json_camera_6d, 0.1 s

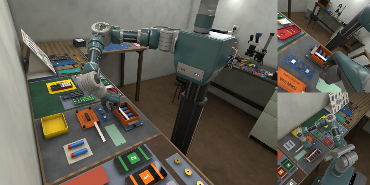R -146 89 827, -12 84 53, 81 -22 54, 2, tips 15 35 123, 16 59 124, 6 44 74, -10 40 65, -21 39 59. Base. Camera 591, 8 -85 -52
{"arm": {"position": [-0.146, 0.089, 0.827], "rotation": [-0.575, -0.496, 0.651, 0.809, -0.224, 0.543], "gripper": 0.002, "thumb": [0.015, 0.035, 0.123], "index": [0.016, 0.059, 0.124], "middle": [0.006, 0.044, 0.074], "ring": [-0.010, 0.040, 0.065], "little": [-0.021, 0.039, 0.059]}, "base": [0.000, 0.000, 0.000]}

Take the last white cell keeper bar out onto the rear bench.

{"arm": {"position": [-0.109, 0.068, 0.863], "rotation": [-0.554, -0.481, 0.679, 0.818, -0.163, 0.552], "gripper": 0.006, "thumb": [0.015, 0.032, 0.124], "index": [0.015, 0.062, 0.125], "middle": [0.006, 0.044, 0.074], "ring": [-0.010, 0.040, 0.066], "little": [-0.021, 0.039, 0.060]}, "base": [0.000, 0.000, 0.000]}
